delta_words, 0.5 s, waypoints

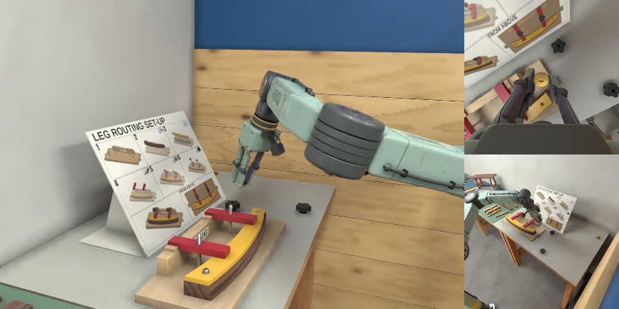R 35 300 1002, -29 93 21, 80 11 59, 25. Base. Camera 424, 1 23 97, 100 -2 0

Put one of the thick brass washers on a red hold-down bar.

R left 27 up 1 near 95 tipnear 11 cw 1 tipright 14 close 9 B500500500
